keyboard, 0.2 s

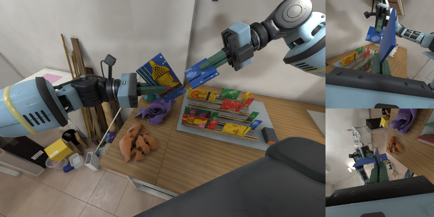R 127 185 340, -83 55 -12, 54 84 8, 3. L -5 230 301, 99 4 14, 14 0 -99, 3. Base. Camera 508, 0 73 68, 100 0 0

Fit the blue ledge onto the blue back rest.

R> a13 f9 s1 x3 L> x3
